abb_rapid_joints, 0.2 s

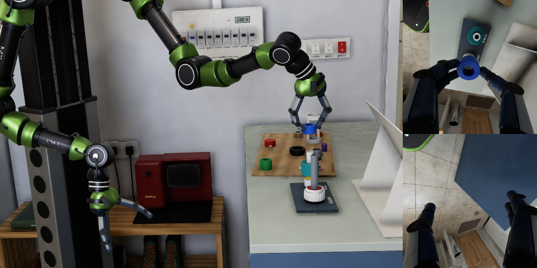R joints -25 -31 103 -17 -75 -21, 296 -146 834, 47 28 -83, 42 76 50, 126, tips 0 -75 146, 12 74 147, -12 74 147. L joints -5 34 76 -27 -81 -139, 708 216 1109, -1 1 -100, 77 64 0, 34, tips 0 25 145, 12 -27 147, -12 -26 146. Torso joints 796. Base. Camera 1333 -1200 1500, -56 79 -26, 82 57 -5
T_ROB_R: MoveAbsJ [-25.5,-31.1,103.1,-17.1,-74.5,-21.2], vmax, fine, tool0;
T_ROB_R: g_MoveTo 126.1;
T_ROB_R: Set_thumb [0.0,-74.9,145.6];
T_ROB_R: Set_index [11.5,73.7,146.7];
T_ROB_R: Set_middle [-11.5,73.7,146.7];
T_ROB_L: MoveAbsJ [-5.0,34.1,76.4,-27.4,-81.2,-138.5], vmax, fine, tool0;
T_ROB_L: g_MoveTo 33.9;
T_ROB_L: Set_thumb [0.0,24.7,145.2];
T_ROB_L: Set_index [11.5,-26.9,146.7];
T_ROB_L: Set_middle [-11.5,-25.8,146.4];
Set_torso [796.0];
Set_base [0.0,0.0,0.0];

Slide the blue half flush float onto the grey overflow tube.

T_ROB_R: Set_thumb [0.0,-74.8,145.6];
T_ROB_R: Set_index [11.5,73.6,146.8];
T_ROB_R: Set_middle [-11.5,73.6,146.7];
T_ROB_L: MoveAbsJ [-8.8,39.6,64.6,-27.2,-74.3,-136.8], vmax, fine, tool0;
T_ROB_L: g_MoveTo 19.2;
T_ROB_L: Set_thumb [0.0,13.8,142.1];
T_ROB_L: Set_index [11.5,-17.7,144.7];
T_ROB_L: Set_middle [-11.5,-17.6,144.5];
Set_base [0.1,0.0,0.0];
